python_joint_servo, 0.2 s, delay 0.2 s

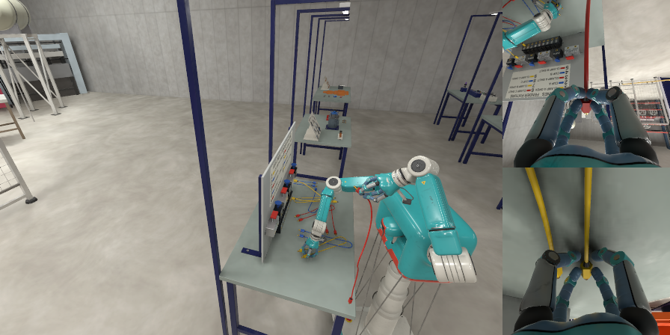R joints 74 32 -97 85 68 -51 4, 497 -101 16, 22 12 -97, 27 95 18, 26, tips 0 -20 123, 19 0 123, 0 20 123, -20 0 123. L joints 121 71 -47 98 109 -100 -5, 375 196 681, 60 -32 -73, -12 87 -48, 12, tips 0 9 121, 9 0 122, 0 -17 123, -17 0 123. Torso joints 482. Base. Camera 719 1002 1230, 9 -87 -48, -100 -9 -2
right.servo_j([1.299, 0.563, -1.686, 1.482, 1.187, -0.897, 0.078])
right.gripper.move(0.026)
right.move_thumb(0.000, -0.020, 0.123)
right.move_index(0.019, 0.000, 0.123)
right.move_middle(0.000, 0.020, 0.123)
right.move_ring(-0.020, 0.000, 0.123)
left.servo_j([2.114, 1.238, -0.813, 1.704, 1.899, -1.745, -0.095])
left.gripper.move(0.012)
left.move_thumb(0.000, 0.009, 0.121)
left.move_index(0.009, 0.000, 0.122)
left.move_middle(0.000, -0.017, 0.123)
left.move_ring(-0.017, 0.000, 0.123)
torso.move(0.482)
base.move(0.000, 0.000, 0.000)

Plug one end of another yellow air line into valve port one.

right.servo_j([1.292, 0.559, -1.688, 1.476, 1.183, -0.890, 0.077])
right.gripper.move(0.018)
right.move_thumb(0.000, -0.014, 0.122)
right.move_index(0.011, 0.000, 0.123)
right.move_middle(0.000, 0.018, 0.124)
right.move_ring(-0.018, 0.000, 0.124)
left.servo_j([2.114, 1.237, -0.814, 1.702, 1.898, -1.746, -0.096])
left.gripper.move(0.000)
left.move_thumb(0.000, -0.009, 0.108)
left.move_index(-0.019, 0.000, 0.100)
left.move_middle(0.000, 0.014, 0.101)
left.move_ring(0.014, 0.000, 0.101)
